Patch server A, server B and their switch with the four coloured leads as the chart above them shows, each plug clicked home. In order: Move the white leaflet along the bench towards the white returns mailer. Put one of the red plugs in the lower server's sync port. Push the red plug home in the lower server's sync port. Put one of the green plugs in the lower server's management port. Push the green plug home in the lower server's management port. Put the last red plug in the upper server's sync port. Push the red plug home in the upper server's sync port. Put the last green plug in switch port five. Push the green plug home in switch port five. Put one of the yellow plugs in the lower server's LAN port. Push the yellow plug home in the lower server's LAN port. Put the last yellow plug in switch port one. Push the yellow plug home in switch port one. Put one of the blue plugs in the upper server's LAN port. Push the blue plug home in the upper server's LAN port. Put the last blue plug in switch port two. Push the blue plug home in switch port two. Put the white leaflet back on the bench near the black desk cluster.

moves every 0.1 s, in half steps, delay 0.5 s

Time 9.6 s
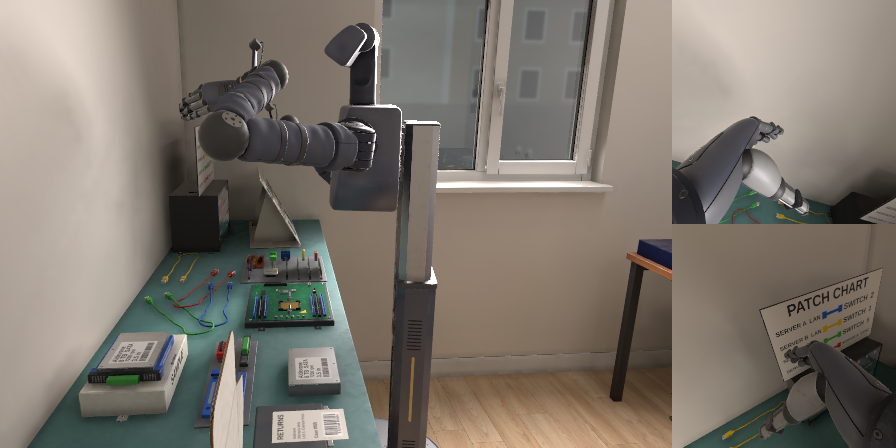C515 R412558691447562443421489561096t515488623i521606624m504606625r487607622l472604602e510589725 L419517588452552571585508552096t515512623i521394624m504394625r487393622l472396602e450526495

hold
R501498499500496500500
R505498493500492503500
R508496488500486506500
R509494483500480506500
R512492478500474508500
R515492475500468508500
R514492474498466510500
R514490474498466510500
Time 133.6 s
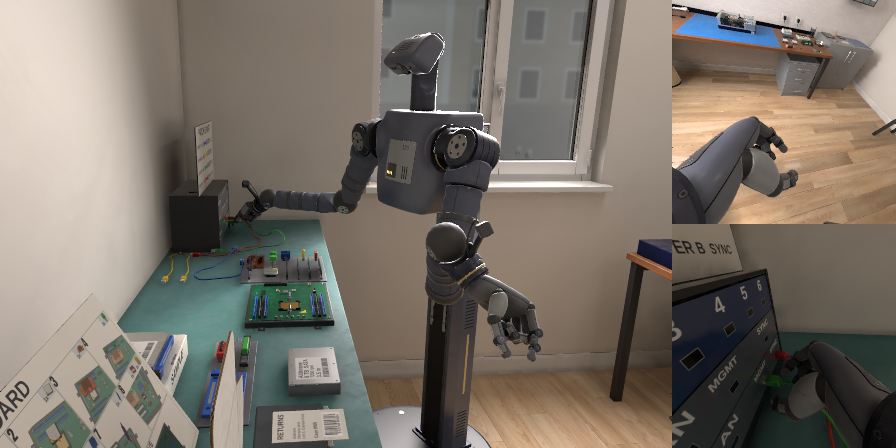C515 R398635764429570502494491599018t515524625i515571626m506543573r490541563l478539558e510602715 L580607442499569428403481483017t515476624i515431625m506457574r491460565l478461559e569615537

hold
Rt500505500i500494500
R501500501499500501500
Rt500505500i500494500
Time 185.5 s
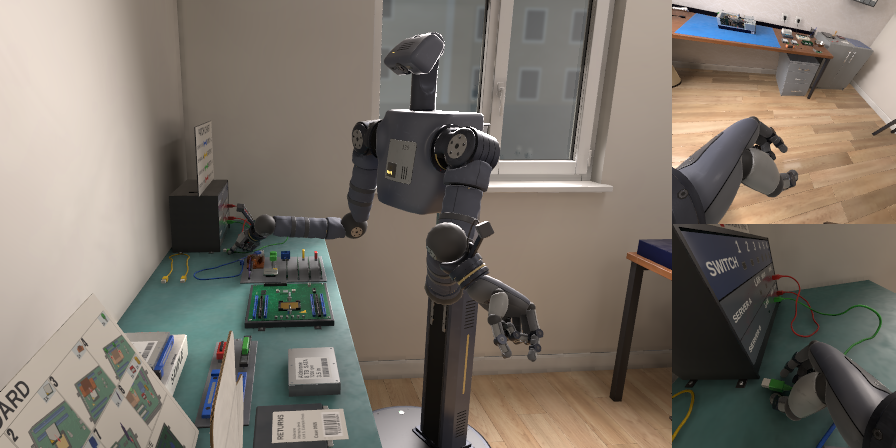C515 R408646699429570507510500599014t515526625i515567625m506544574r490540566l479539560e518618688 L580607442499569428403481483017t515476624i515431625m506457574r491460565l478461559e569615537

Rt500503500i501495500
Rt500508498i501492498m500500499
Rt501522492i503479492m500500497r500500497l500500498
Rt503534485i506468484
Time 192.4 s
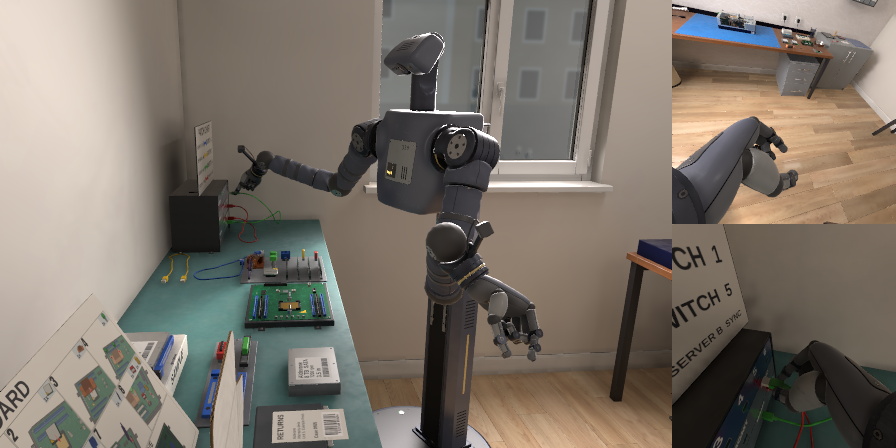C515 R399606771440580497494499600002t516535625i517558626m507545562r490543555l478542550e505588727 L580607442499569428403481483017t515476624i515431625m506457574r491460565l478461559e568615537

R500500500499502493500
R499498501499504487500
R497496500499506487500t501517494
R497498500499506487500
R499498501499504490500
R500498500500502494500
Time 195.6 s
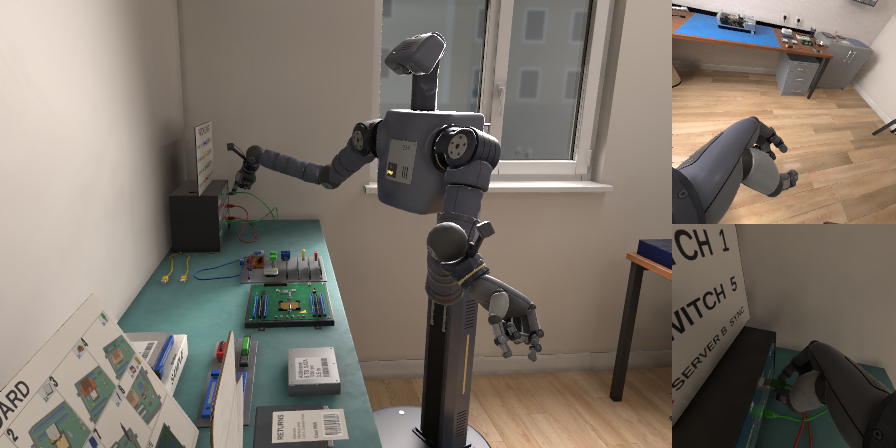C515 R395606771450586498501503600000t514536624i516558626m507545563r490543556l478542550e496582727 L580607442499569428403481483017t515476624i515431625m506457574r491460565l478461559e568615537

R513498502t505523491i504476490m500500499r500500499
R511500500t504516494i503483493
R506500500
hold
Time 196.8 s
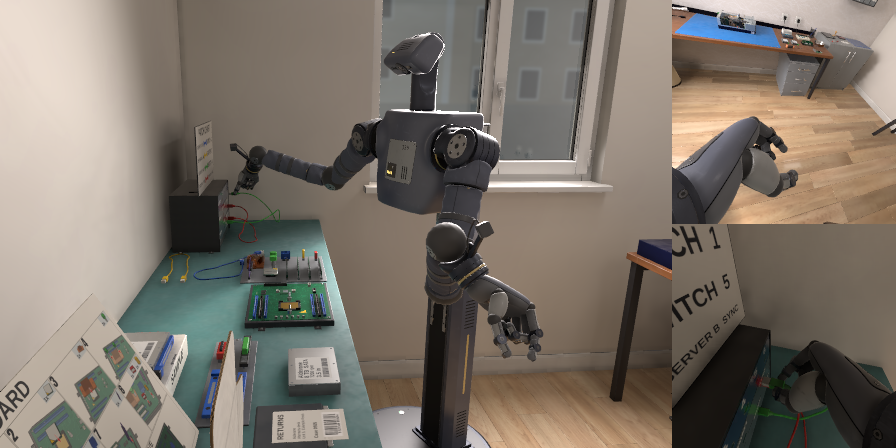C515 R398606771450586498500503600002t516535625i516559626m507545562r490543555l478542550e500583728 L580607442499569428403481483017t515476624i515431625m506457574r491460565l478461559e569615537

hold
hold
hold
R500500500500498500500
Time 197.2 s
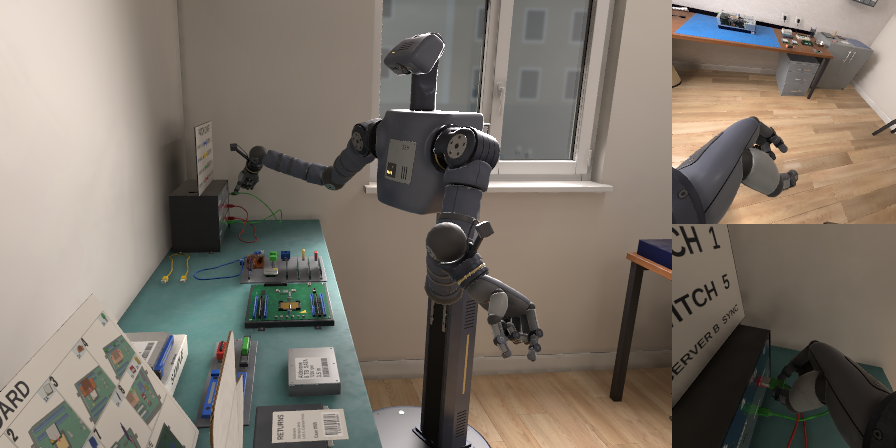C515 R398606771450586498500503600002t516535625i516559626m507545562r490543555l478542550e500583728 L580607442499569428403481483017t515476624i515431625m506457574r491460565l478461559e569615537

R497500500500494500500
R496500501
R496500501500496500500
R496500501499496499500t501517494m500500501
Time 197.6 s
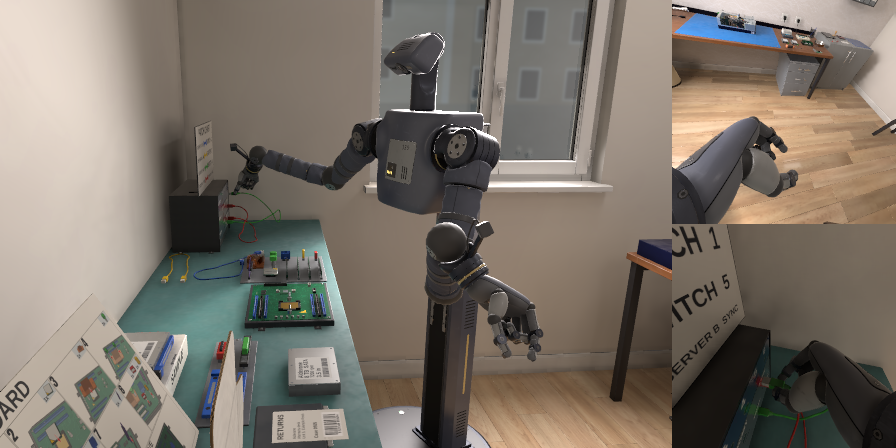C515 R398606771450586498500503600002t516535625i516559626m507545562r490543555l478542550e500583728 L580607442499569428403481483017t515476624i515431625m506457574r491460565l478461559e569615537

hold
hold
hold
hold
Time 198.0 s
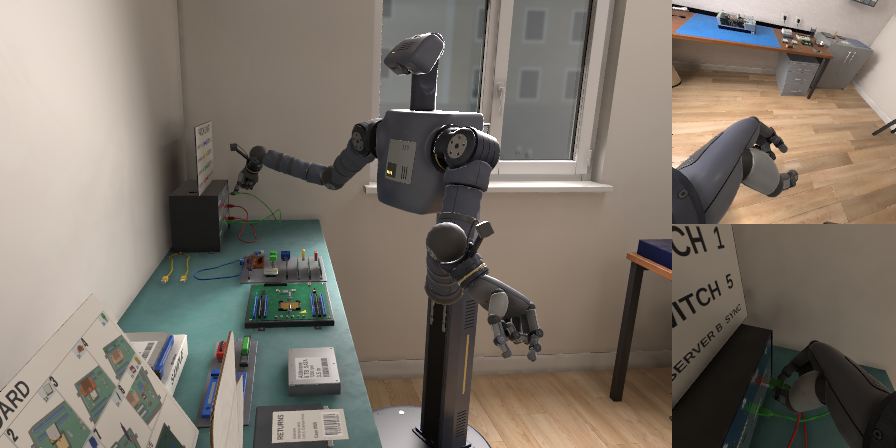C515 R398606771450586496497503600002t516535625i516559626m507545562r490543555l478542550e499583728 L580607442499569428403481483017t515476624i515431625m506457574r491460565l478461559e569615537

hold
hold
hold
hold
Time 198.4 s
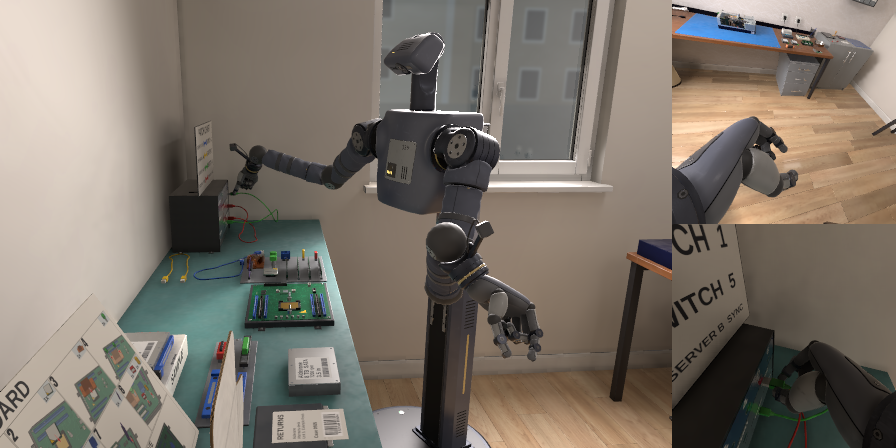C515 R397606771450587495496504600002t516535625i516559626m507545563r490543555l478542550e499582728 L580607442499569428403481483017t515476624i515431625m506457574r491460565l478461559e569615537

hold
R500500500497500503500
R500502500496502504500
R499502501
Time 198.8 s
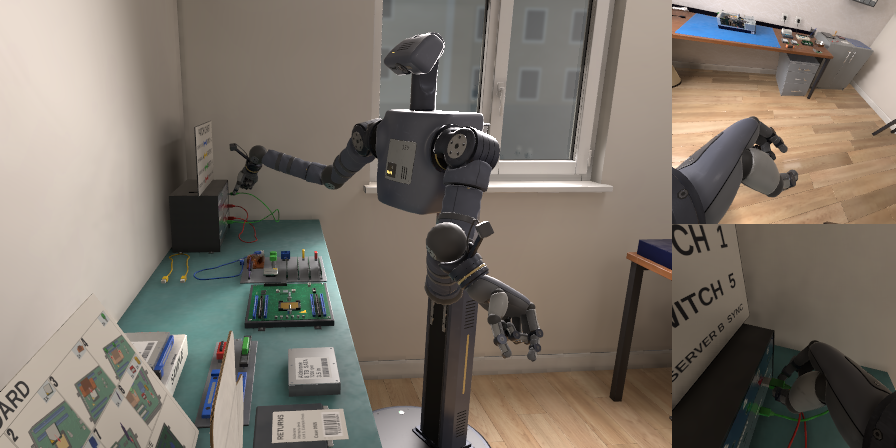C515 R397606771450587495496504600002t516535625i516559626m507545563r490543555l478542550e499582728 L580607442499569428403481483017t515476624i515431625m506457574r491460565l478461559e569615537

R496500501
R494498500
R493498498
R493500498
R493500498
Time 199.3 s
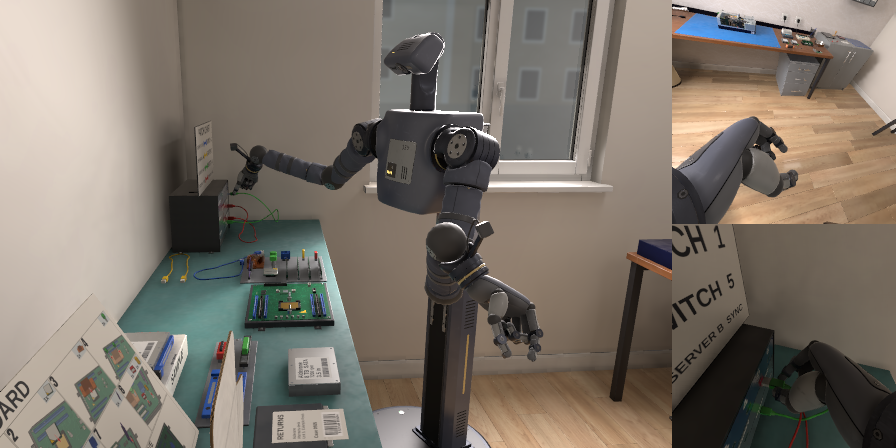C515 R397606771449586494496505600002t516535625i516559626m507545563r490543555l478542550e499583728 L580607442499569428403481483017t515476624i515431625m506457574r491460565l478461559e569615537

R490498498t502520493i503479491
R490498498499500501500t503523491i504475489
Rt504526489i505473487
Rt506529487i506470485
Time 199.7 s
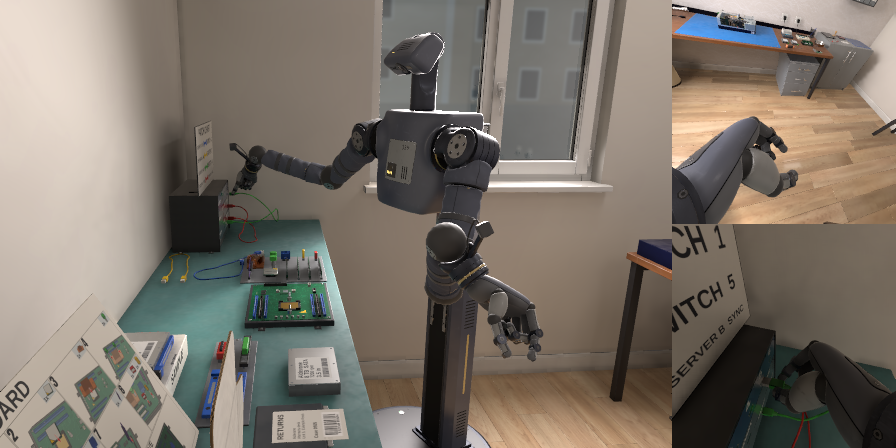C515 R396606771449586494497506600002t516535625i516559626m507545563r490543555l478542550e498582728 L580607442499569428403481483017t515476624i515431625m506457574r491460565l478461559e569615537

Rt506532485i506467482
R492502497t507533484i507466481
hold
hold
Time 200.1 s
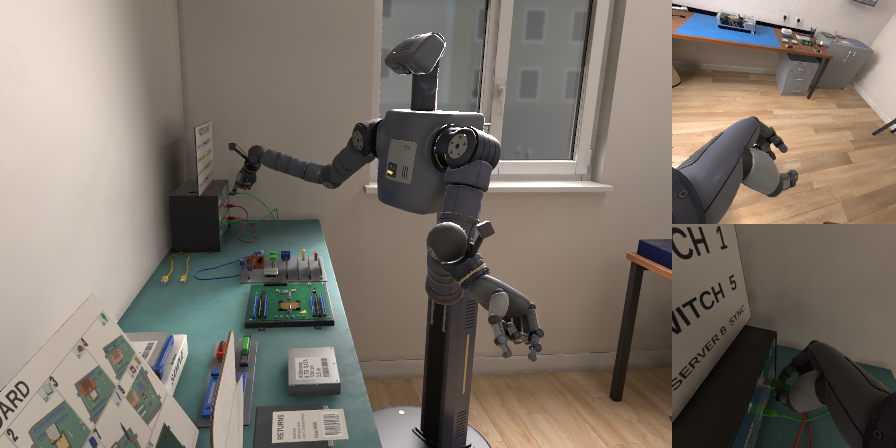C515 R395606771449586493497506600001t514536624i516558626m507545563r490543555l478542550e497582728 L580607442499569428403481483017t515476624i515431625m506457574r491460565l478461559e568615537

R496500498500498500500
R501500499
R506500500
R510500502
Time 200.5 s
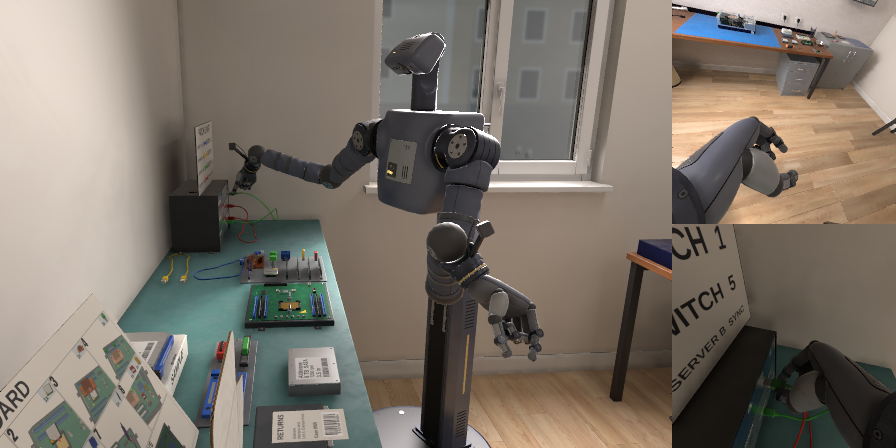C515 R395606771449586493497506600000t514536624i516558626m507545563r490543555l478542550e497582728 L580607442499569428403481483017t515476624i515431625m506457574r491460565l478461559e568615537

R513500502t504527489i505473487m500500499
R511500500t503519493i503481492m500501499
R508500500t503516495i503483494 L500500500
R504500502
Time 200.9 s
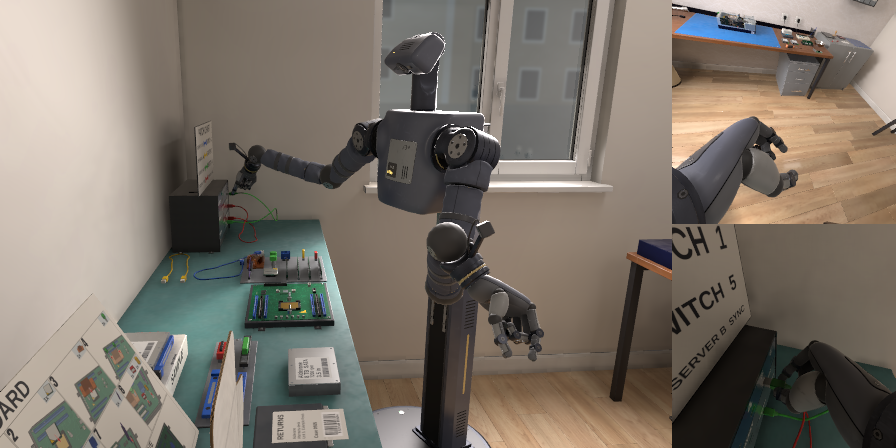C515 R396606771449586493497506600001t515536624i516558626m507545563r490543555l478542550e498582728 L580607442499569428403481483017t515476624i515431625m506457574r491460565l478461559e569615537

hold
R499500499
hold
hold
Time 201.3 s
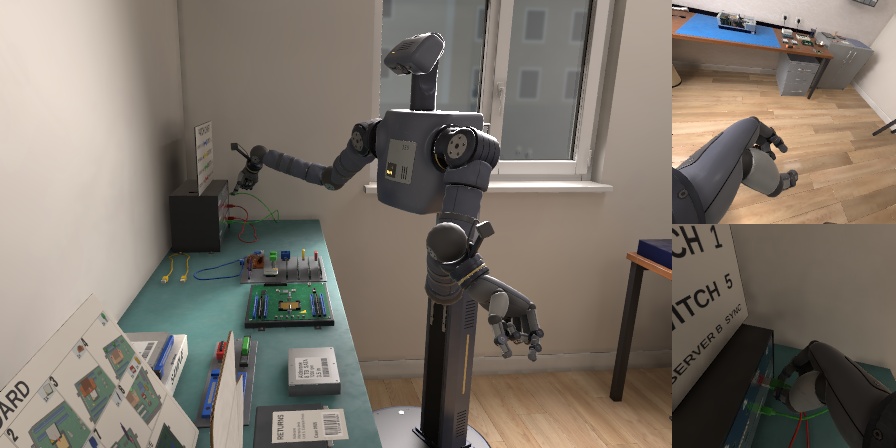C515 R398606771449585493496506600002t515535624i516558626m507545562r490543555l478542550e500583728 L580607442499569428403481483017t515476624i515431625m506457574r491460565l478461559e569615537

hold
hold
hold
R497496497503502494500
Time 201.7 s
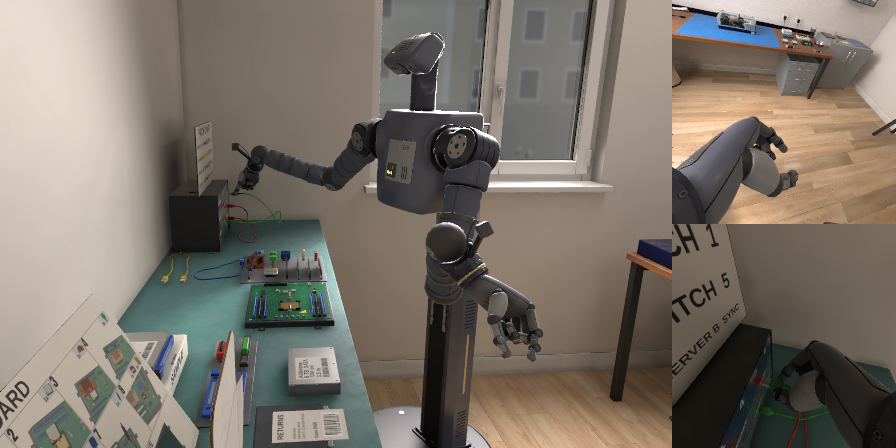C515 R398606771449586493496506600002t515535625i516558626m507546562r490543555l478542550e500583728 L580607442499569428403481483017t515476624i515431625m506457574r491460565l478461559e568615537

R494494497506504489500
R493492495508506488500
R494492497506506486500
R496494498506504489500
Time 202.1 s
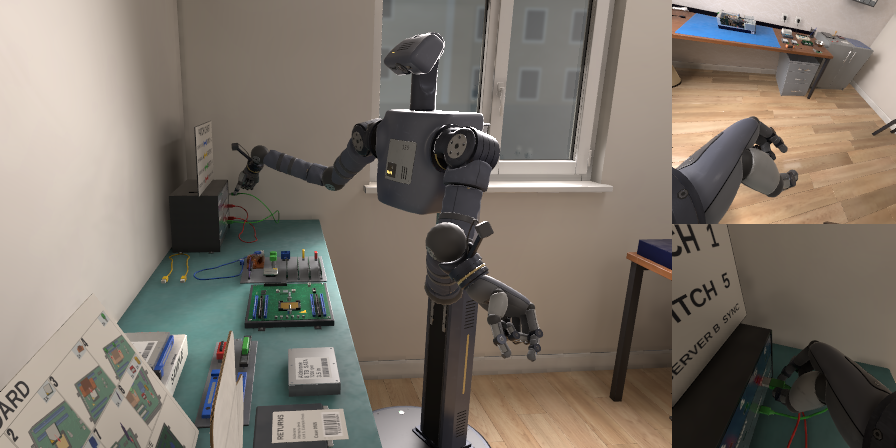C515 R398606771449586493497506600002t515535625i516558626m507546562r490543555l478542550e500583728 L580607442499569428403481483017t515476624i515431625m506457574r491460565l478461559e568615537

R497494500503502494500
R500498500500502497500
R499498499
hold
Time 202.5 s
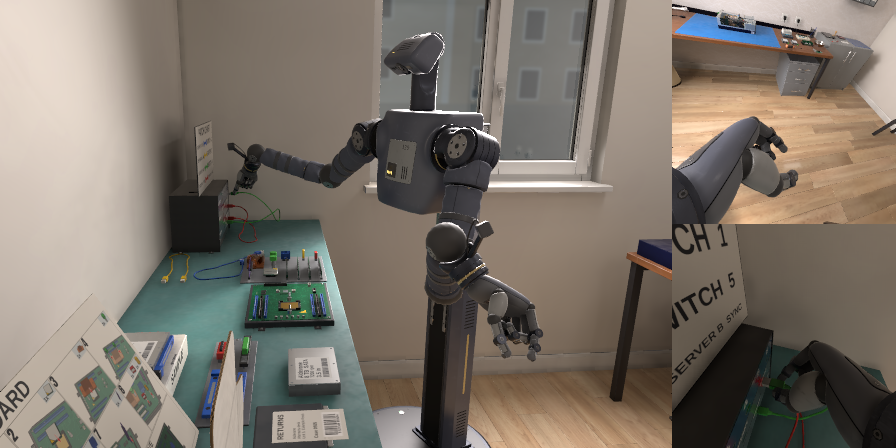C515 R397605771454589497500503600002t515535625i516558626m507546562r490543555l478542550e497581728 L580607442499569428403481483017t515476624i515431625m506457574r491460565l478461559e568615537

hold
hold
R503500500501498501500
R503502500501498504500
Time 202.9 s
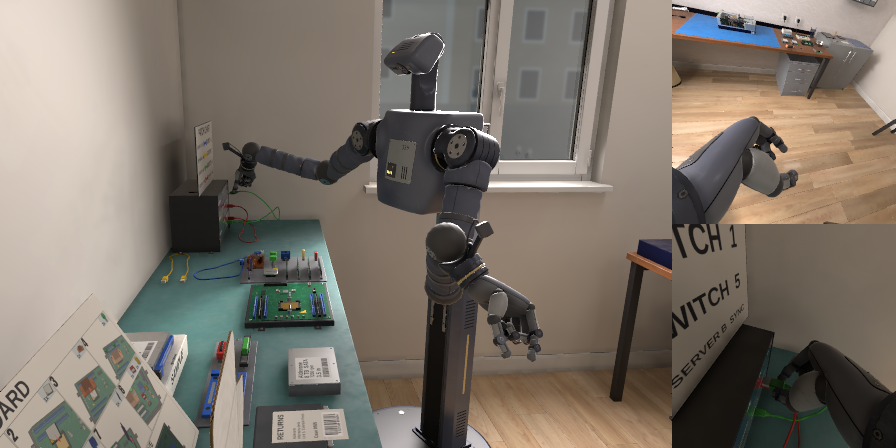C515 R397605771459591501502500600002t515535625i516558626m507546562r490543555l478542550e494578729 L580607442499569428403481483017t515476624i515431625m506457574r491460565l478461559e568615537

R501502501498498507500
R501500501498498507500
hold
R500500500
R497500500
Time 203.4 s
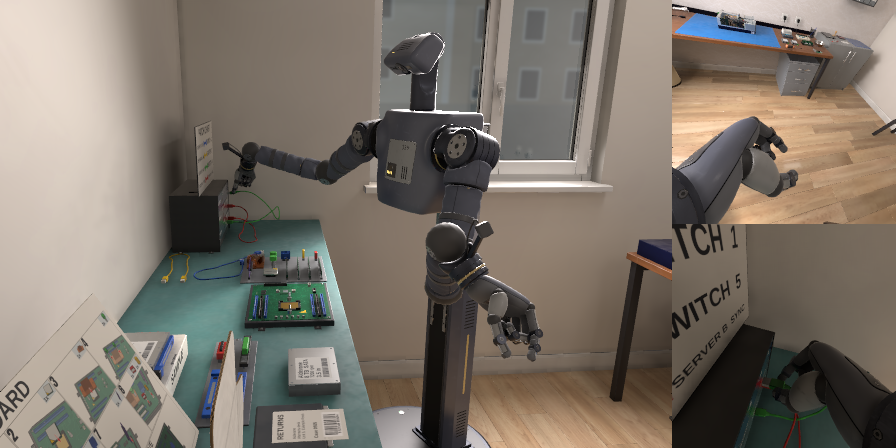C515 R397605771459591501501500600002t515535625i516558626m507546562r490543555l478542550e495579729 L580607442499569428403481483017t515476624i515431625m506457574r491460565l478461559e568615537

R494500500
R492500500
R492500500
R493500498
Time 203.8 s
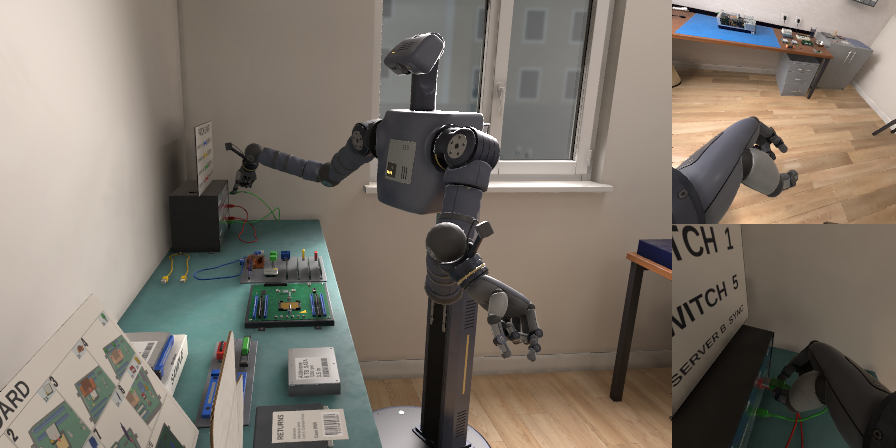C515 R397605771455589500500501600002t515535625i516558626m507546562r490543555l478542550e496580728 L580607442499569428403481483017t515476624i515431625m506457574r491460565l478461559e568615537

R493498498t504521492i503479491m500499501
R493500498t505524491i504476490
Rt505527489i505473488
Rt506530487i506471485
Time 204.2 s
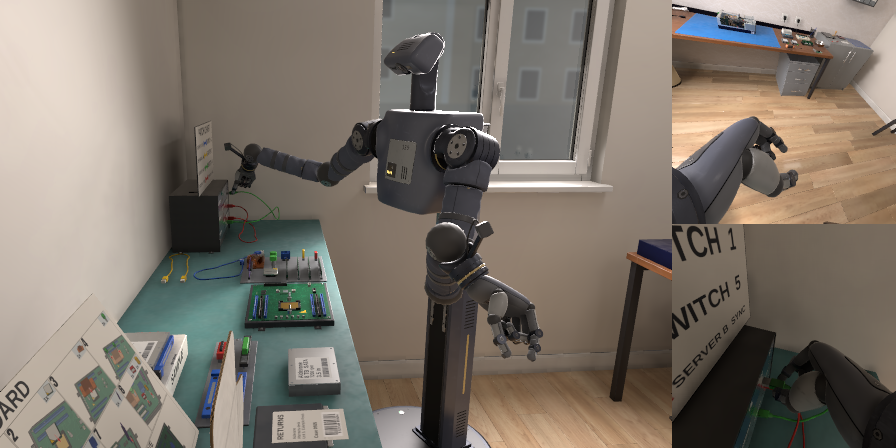C515 R396605771455589500500501600002t515535625i516558626m507546562r490543555l478542550e495579728 L580607442499569428403481483017t515476624i515431625m506457574r491460565l478461559e568615537

Rt507533485i507468483
Rt507534484i507467482
R496500498500498500500t507535483
hold
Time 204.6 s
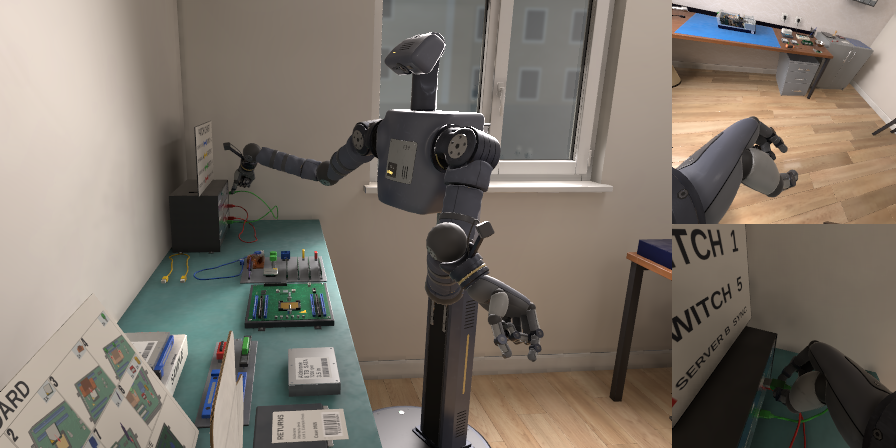C515 R395605771455590500501501600001t514535625i516558626m507545562r490543555l478542550e494579728 L580607442499569428403481483017t515476624i515431625m506457574r491460565l478461559e568615537

R493502498
Re500494503
hold
hold
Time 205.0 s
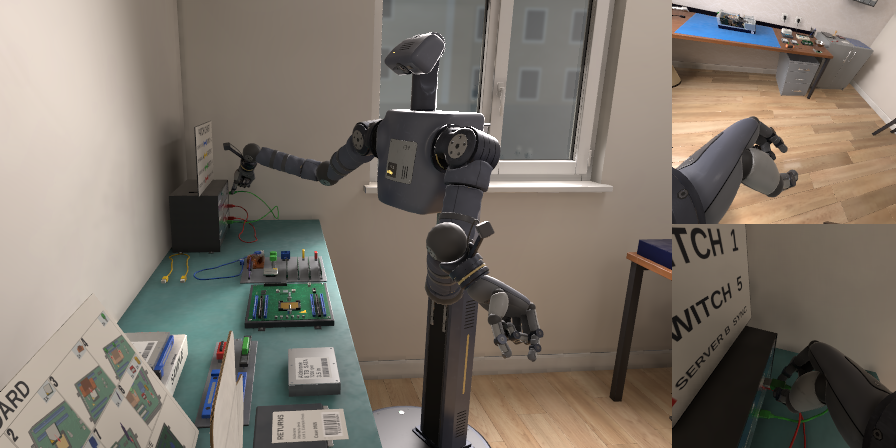C515 R395605771455590500501501600001t514535625i516557626m507545563r490543555l478542550e494579728 L580607442499569428403481483017t515476624i515431625m506457574r491460565l478461559e568615537

R499500499
R504500499
R508502500
R513500502t505531486i506470485
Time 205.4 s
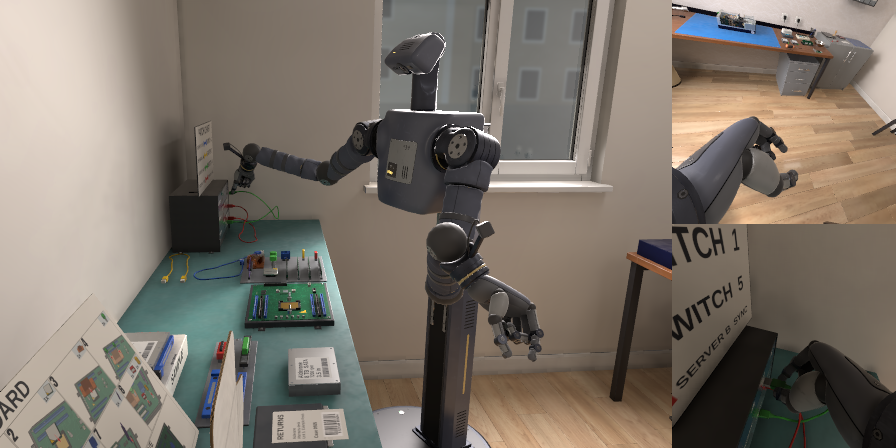C515 R395605771456590500500501600001t514536625i516558626m507545563r490543555l478542550e494578728 L580607442499569428403481483017t515476624i515431625m506457574r491460565l478461559e568615537

R513500502t504524491i504477490m500501499
R511498500t503517494i503484493
hold
R501500501i501483493
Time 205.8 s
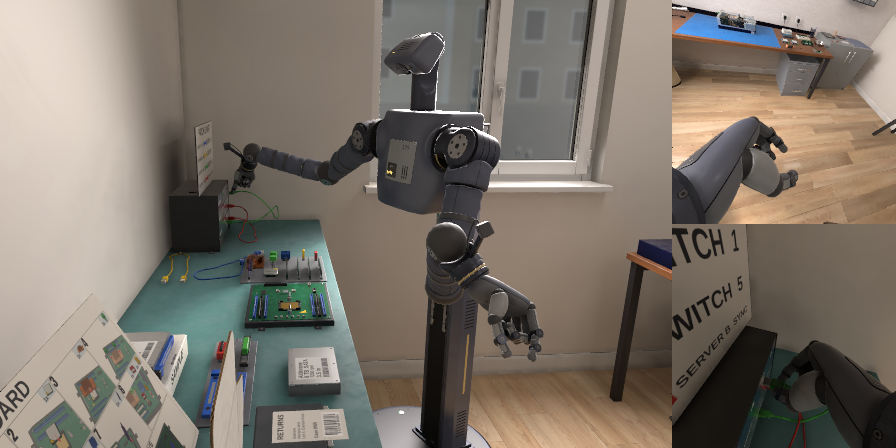C515 R396605770455589499500501600001t515535625i516557626m507545563r490543555l478542550e495579729 L580607442499569428403481483017t515476624i515431625m506457574r491460565l478461559e568615537

Rm500499501
hold
hold
hold
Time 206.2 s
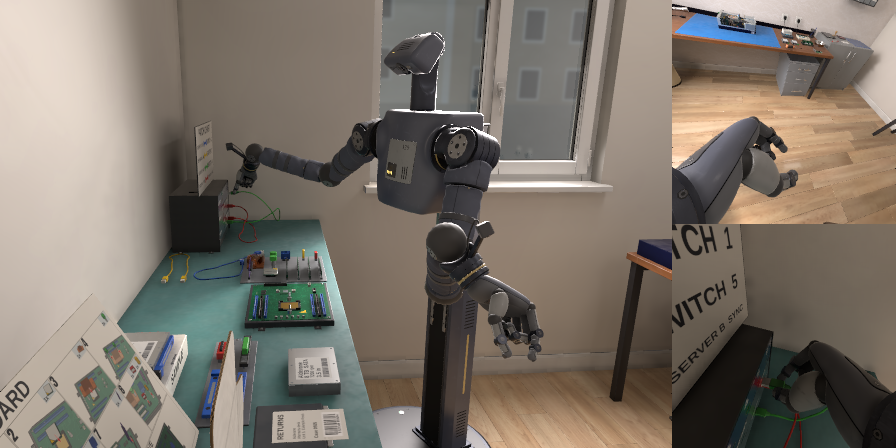C515 R398605771455589499500501600002t516535625i517558626m507546562r490543555l478542550e497580729 L580607442499569428403481483017t515476624i515431625m506457574r491460565l478461559e568615537

hold
R499502499501496504500
R497502497504490507500
R497504497505488509500
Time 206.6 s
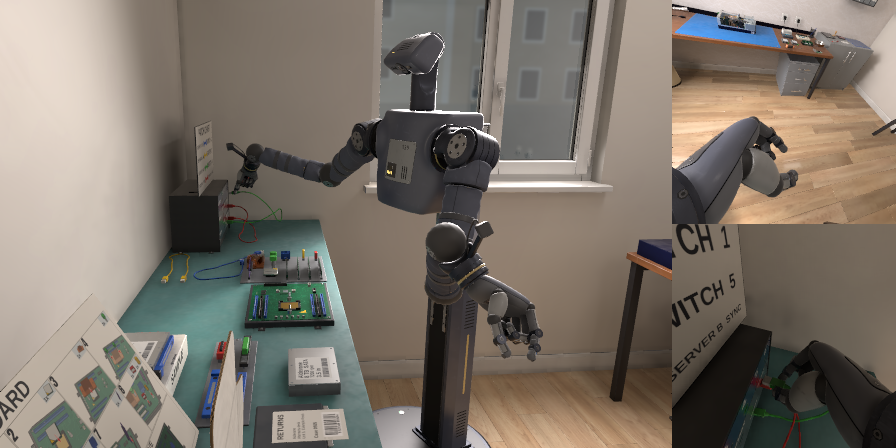C515 R398605771455590499500501600001t516535625i516559626m507545563r490543555l478542550e497580729 L580607442499569428403481483017t515476624i515431625m506457574r491460565l478461559e568615537

R499502499505490509500
R499502499504492507500t501516494
R499502499503494506500
hold
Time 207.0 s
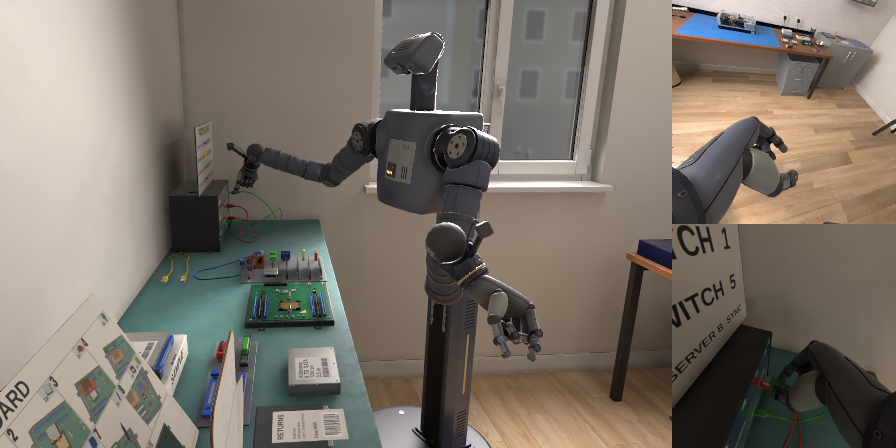C515 R398605771454589499498500600001t516535625i516559626m507545563r490543555l478542550e499582729 L580607442499569428403481483017t515476624i515431625m506457574r491460565l478461559e568615537

hold
hold
hold
hold
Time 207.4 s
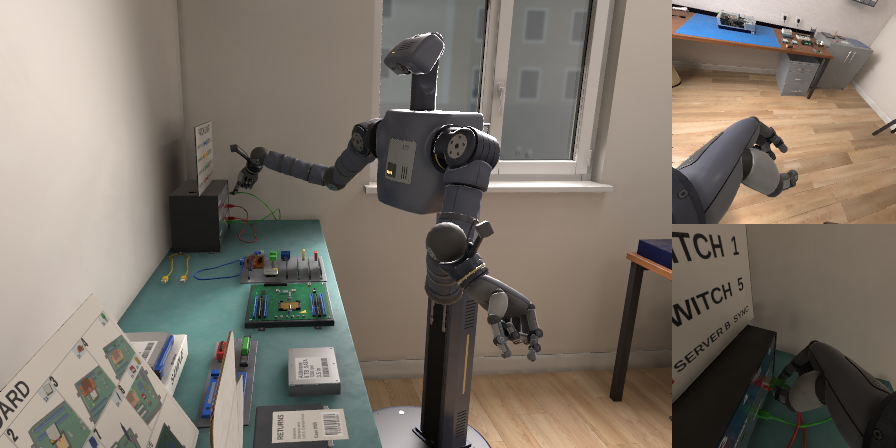C515 R397605770449586499491496600001t516535625i516559626m507545563r490543555l478542550e501584729 L580607442499569428403481483017t515476624i515431625m506457574r491460565l478461559e568615537

R500500500501498504500
R501500501503498506500
R500500503501498504500
R497498500
R493500498
R493500498
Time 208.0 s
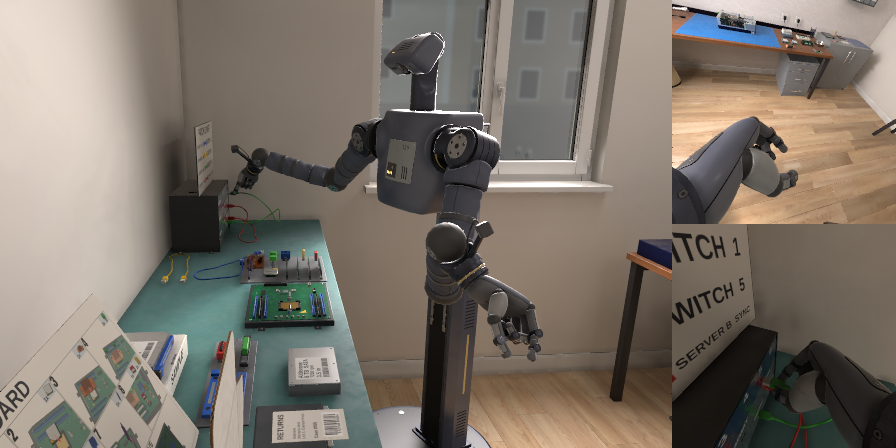C515 R397606770448585498490496599002t516535624i516558626m507545563r490543555l478542550e502584729 L580607442499569428403481483017t515476624i515431625m506457574r491460565l478461559e568615537

R493500498
R493500498
R494498500
R494498500
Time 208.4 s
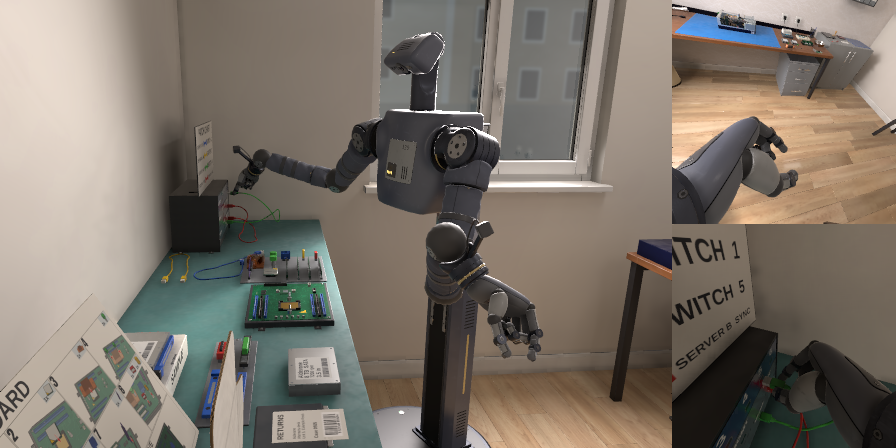C515 R397606771446584498489494599002t516535624i516558626m507545563r490543555l478542550e503585728 L580607442499569428403481483017t515476624i515431625m506457574r491460565l478461559e568615537

R493500498t501520493i504479491 L500500500
Rt502523491i504476489
Rt503526489i505472487
Rt504529488i505470485
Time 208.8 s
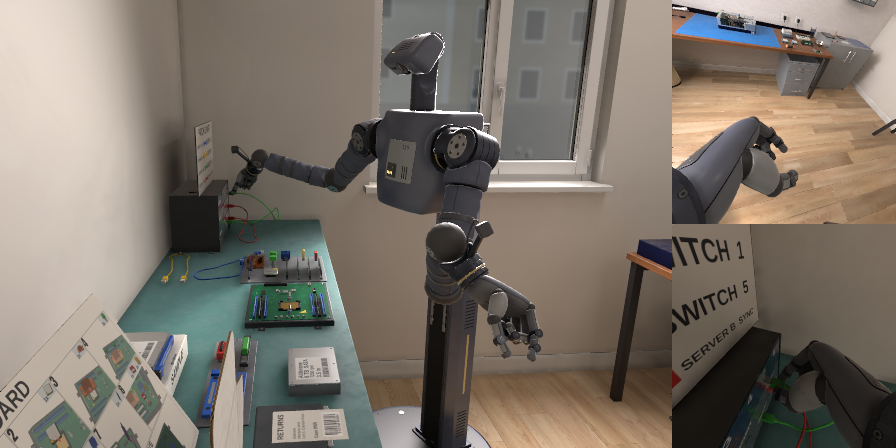C515 R395606770446584499489494599002t515535624i516559626m507545563r490543555l478542550e502585728 L580607442499569428403481483017t515476624i515431625m506457574r491460565l478461559e568615537

Rt504531486i504467482
Rt505533484i506466481
hold
hold
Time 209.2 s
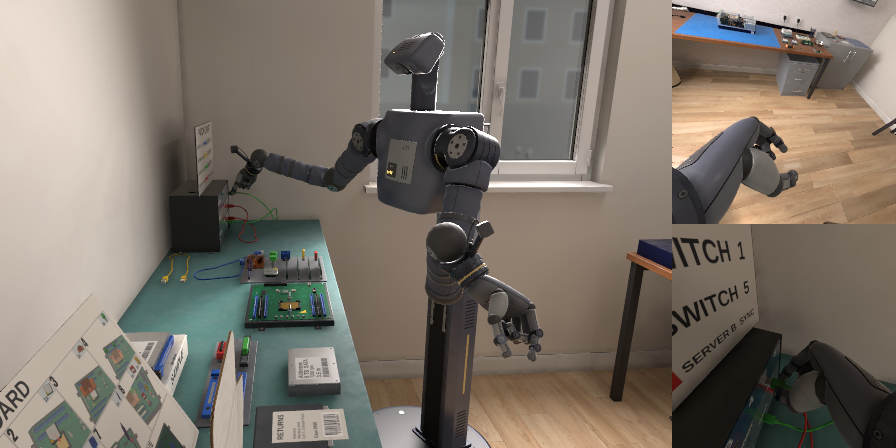C515 R395606771446584499489494599001t515536624i518559626m507545563r490543555l478542550e501584728 L580607442499569428403481483017t515476624i515431625m506457574r491460565l478461559e568615537

hold
hold
R493500495
R490500495
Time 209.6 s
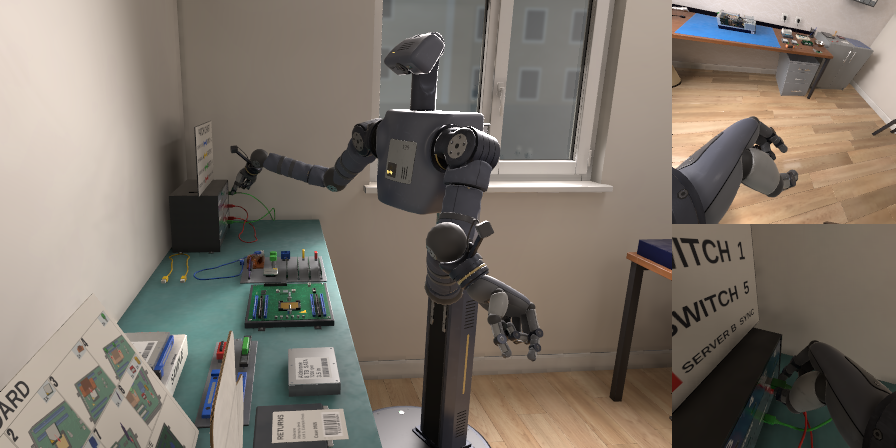C515 R395606771446584499489494599000t514536624i516558626m507545563r490543555l478542550e501584728 L580607442499569428403481483017t515476624i515431625m506457574r491460565l478461559e568615537

R487500495
R486500494
R485500492
R485502492
R482500492
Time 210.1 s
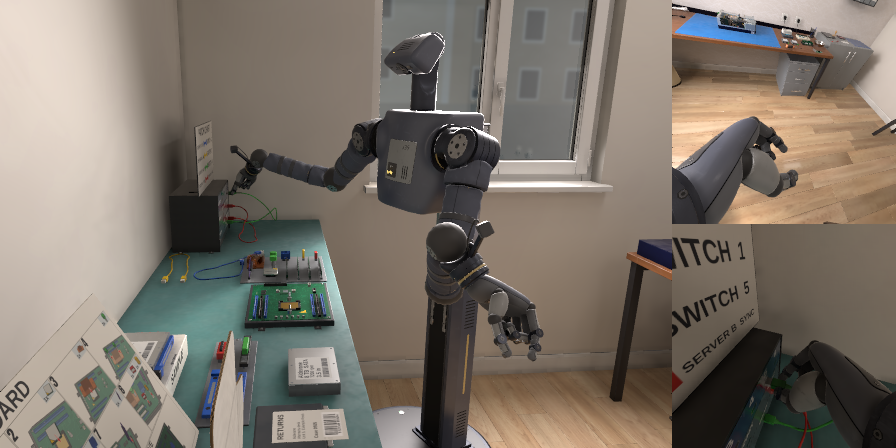C515 R394606771446584499489494599000t514536624i516558626m507545563r490543555l478542550e500584728 L580607442499569428403481483017t515476624i515431625m506457574r491460565l478461559e568615537

R481500491
R478502491t508532485i507466482
R476502489501498501500e490490501 L496500498
Rt508533484
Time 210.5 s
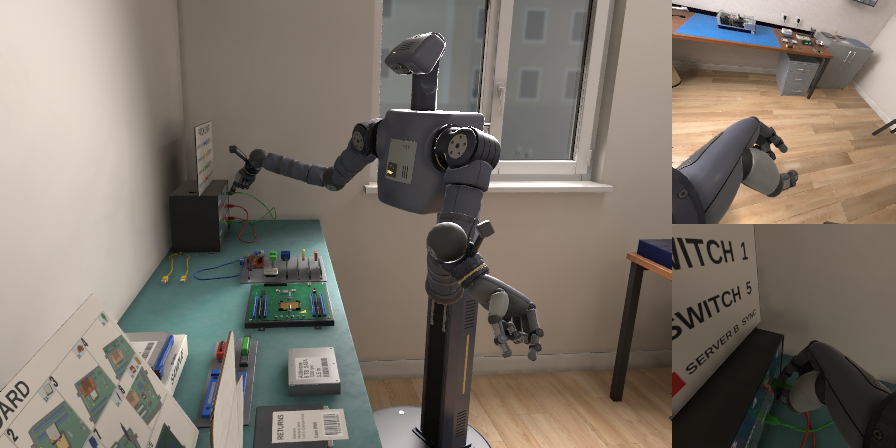C515 R393606770446584499489494599000t513537624i516559626m507545563r490543555l478542550e499584728 L580607442499569428403481483017t515476624i515431625m506457574r491460565l478461559e568615537

R481504491
hold
hold
R486504494t506524490i505473488
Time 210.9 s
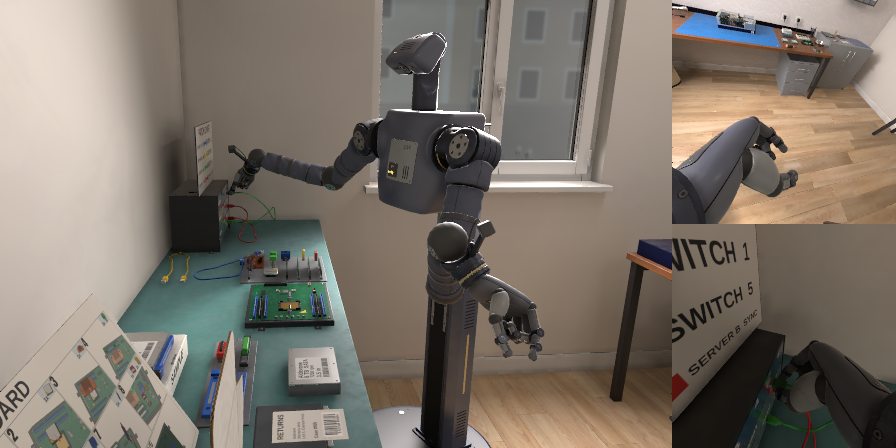C515 R393605770446584499490494599000t511537624i516559626m507545563r490543555l478542550e498583728 L581607442498569428403480483017t515476624i515431625m506457574r491460565l478461559e568615538

R490504495t503508498i502490497
R496504498t500499500i500501500 L493502498
R500504500t501497500i500501500
Rt501496500i500502499
R501502501t501496500i500502499 L497500500
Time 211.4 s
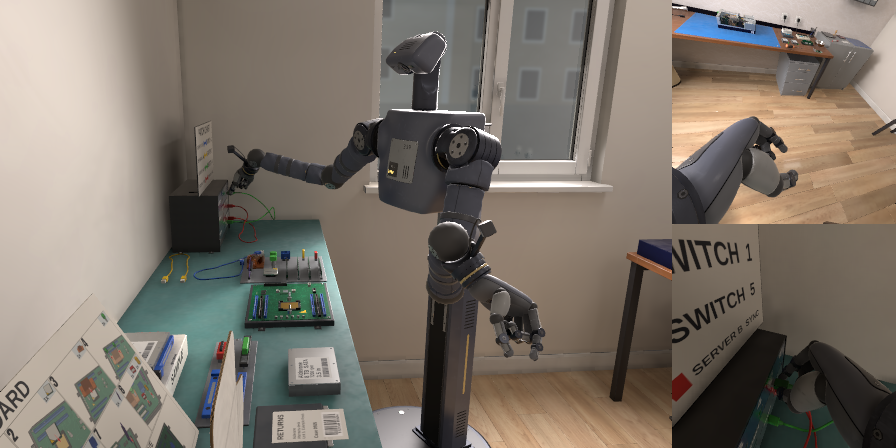C515 R392605770446584500490494599000t510538623i515560626m507545563r490543555l478542550e498582728 L581607442499569428403480483017t515476624i515431625m506457574r491460565l478461559e569615538

R504500504t502489501i499509499m500499505r500498504l500500503 L497500500
R506498503t503490501m500499504r500499503l500499504
R508500500t504492501i500505500m500499508r500498507l501497506
R511502498m499500506r500499504l501498503
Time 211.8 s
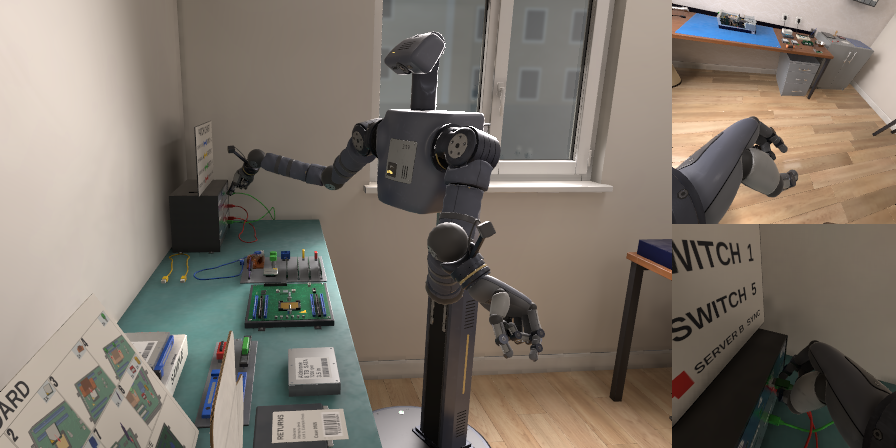C515 R392606770446584499489494599002t509536623i515563627m507545563r490543555l478542550e499583728 L581607442499569428403481483017t515476624i515431625m506457574r491460565l478461559e569615538

R513502496m499500506l501497504
R513500496i500499500m500500502r500500502l501499503 L503500500
R512500495m500500502r500500502
R513502496r500500502 L503500500
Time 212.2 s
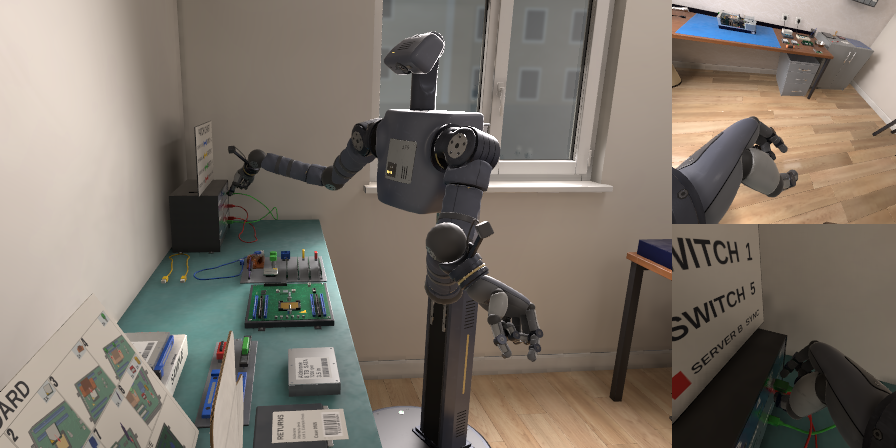C515 R393606770445584499488494599016t512526624i514571625m507544567r490542558l478542553e500583728 L580607442499569428403481483017t515476624i515431625m506457574r491460565l478461559e568615538

R514502498r500500502l500500501
R513502499r500500502
R507500499
hold
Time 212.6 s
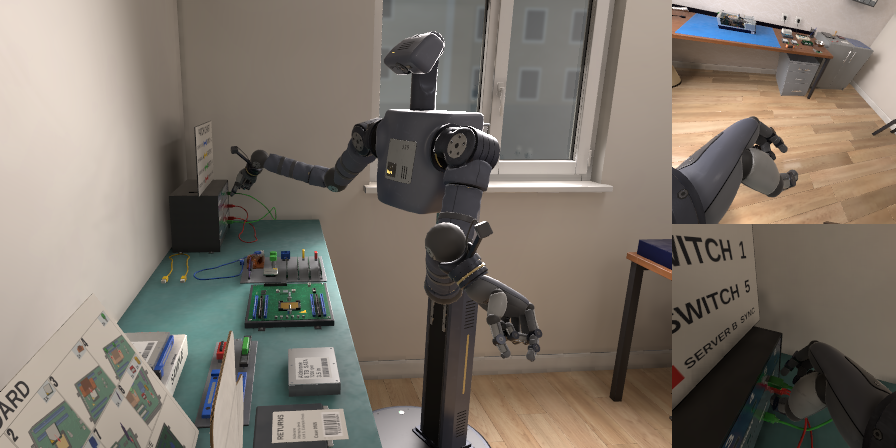C515 R396606770445584499489494599018t514524624i515571626m506543573r490541563l479539558e503585728 L580607442499569428403481483017t515476624i515431625m506457574r491460565l478461559e568615538

R501500499m500500501
hold
Rt501505500i500495500
hold
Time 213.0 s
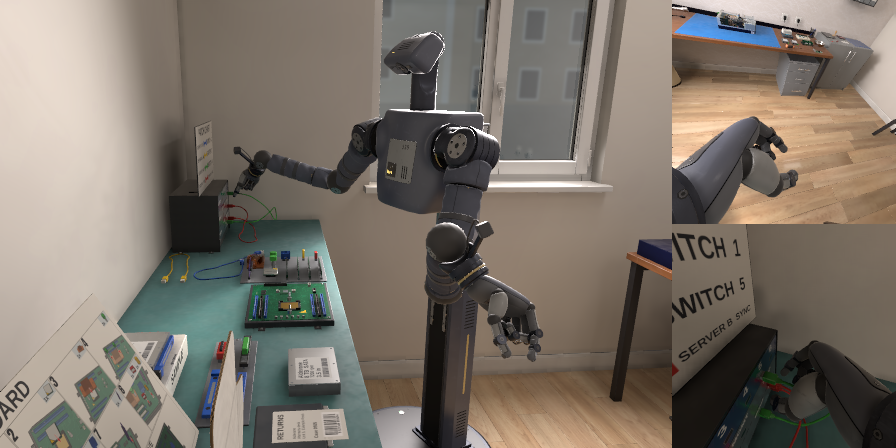C515 R398606769445584499489494599018t514524625i515571626m506543573r490541565l479539559e505587728 L580607442499569428403481483017t515476624i515431625m506457574r491460565l478461559e568615538

R500500500499502501500t500505500i500494500
Rt500505500i500494500
R500500500500500500500t500504500i500494500
Rt500504500i500494500
Rt500505500i501494500
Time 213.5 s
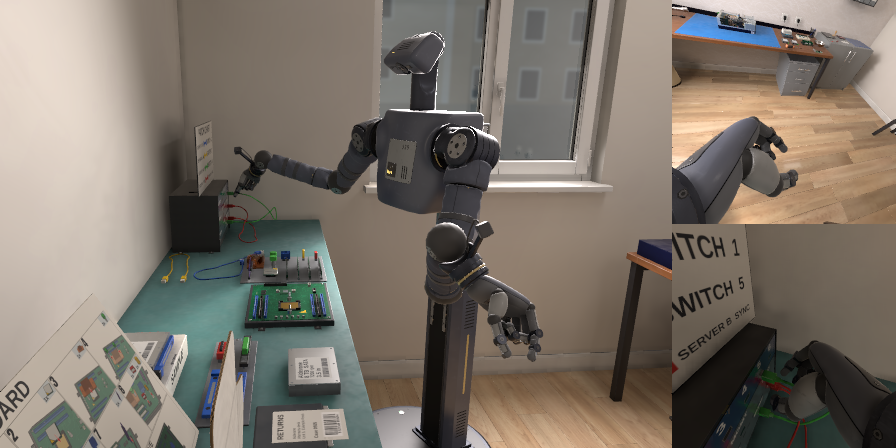C515 R399606769446584499489494599015t515526625i515569626m506543574r490541566l479539559e505587728 L580607442499569428403481483017t515476624i515431625m506457574r491460565l478461559e568615538

Rt500505500i501493500
Rt500505500i501492500
Rt500505500i501491499
Rt500505500i502490498
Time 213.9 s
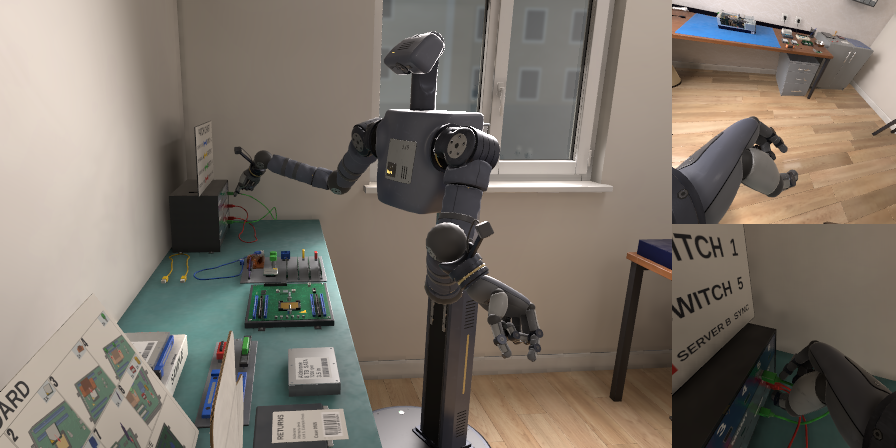C515 R398606769445584499489494599006t515532625i515562626m506543574r490541566l479539559e505587728 L580607442499569428403481483017t515476624i515431625m506457574r491460565l478461559e568615538

Rt500505500i501494499
Rt500506500
Rt500506500
Rt500506499
